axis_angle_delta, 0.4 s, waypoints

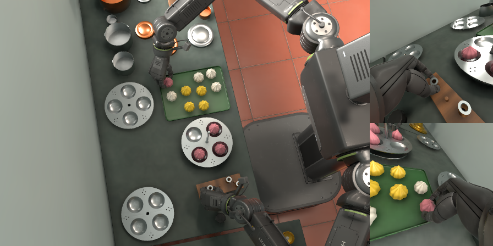R 506 -276 25, -20 17 -97, 64 76 0, 17, tips 12 18 104, 12 59 105, 6 36 61, -8 34 54, -18 33 49. L 442 119 37, -7 -40 -91, -98 18 0, 6, tips 13 -25 105, 13 -51 105, 5 -37 58, -8 -35 52, -17 -33 47. Base. Camera 553 270 1402, -5 -27 -96, -98 20 0

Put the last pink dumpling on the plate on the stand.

right position: 0.0 0.0 0.1; rotation: 0.18 0.98 -0.06 0.4; gripper: 0.1; thumb: 0.1 0.6 -0.1; index: 0.1 -0.6 -0.1; middle: 0.0 0.0 -0.2; ring: 0.0 0.1 -0.3; little: 0.0 0.1 -0.3
left position: -0.7 -1.6 7.2; rotation: -0.12 0.26 0.96 0.4; gripper: 0.0; thumb: 0.0 -0.4 0.0; index: 0.1 0.4 -0.1; middle: 0.0 0.0 0.0; ring: 0.0 0.1 0.1; little: 0.0 0.0 0.0
base: 0.0 0.0 0.0
